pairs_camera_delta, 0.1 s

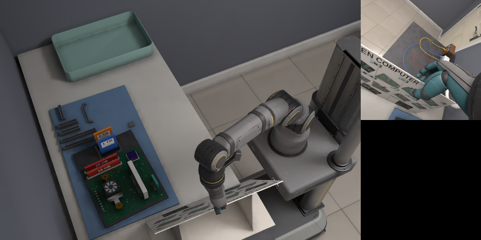R 103 218 1172, -3 17 98, 20 97 -16, 31, tips 13 18 105, 20 61 106, 5 61 105. Base. Camera 1398, -2 -58 -81

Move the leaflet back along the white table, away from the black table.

position x=+18 y=+20 z=+6 rotation rx=+3.2 ry=-9.6 rz=-7.4 thumb thumb_x=+0 thumb_y=+0 thumb_z=+0 index index_x=+0 index_y=+0 index_z=-1 middle middle_x=+0 middle_y=+0 middle_z=+0 | base forward=+0 left=+0 turn_left=+0.0
